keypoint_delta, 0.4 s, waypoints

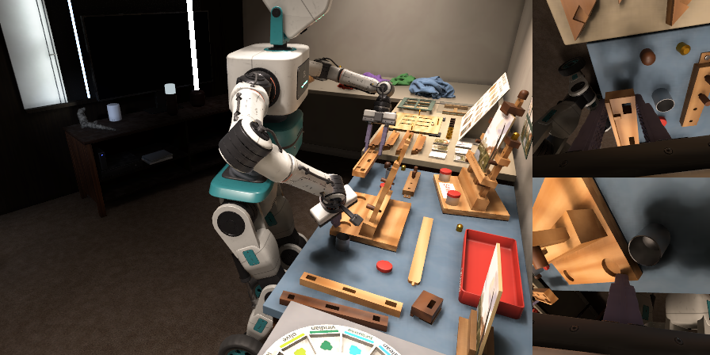R 209 640 1016, 19 76 62, -83 46 -31, 0. L 440 600 1498, -18 92 -34, 89 1 -45, 47. Base. Camera 669, 0 43 90, 100 1 0

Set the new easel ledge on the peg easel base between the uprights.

R501508501498503498498502498 L476444435481494493498492483 B500500500
